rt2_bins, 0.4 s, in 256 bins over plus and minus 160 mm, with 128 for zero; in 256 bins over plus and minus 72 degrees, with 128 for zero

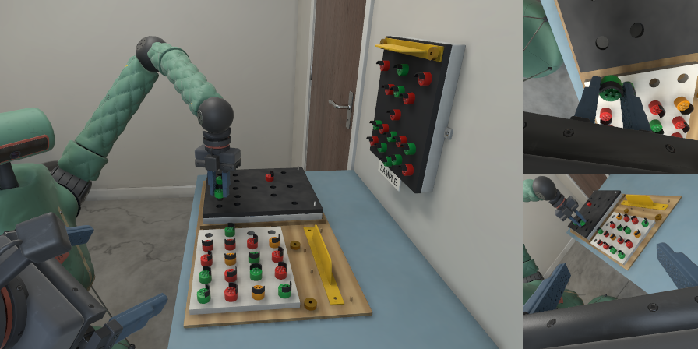R 493 -567 310, 43 81 -40, 73 -57 -37, 110. L 592 -25 124, 0 -1 -100, 91 -40 1, 26. Base. Camera 617 -887 561, 9 91 -41, 99 -10 1

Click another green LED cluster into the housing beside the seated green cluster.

0 128 128 128 128 128 128 0 150 175 129 128 128 99 222 128 128 128
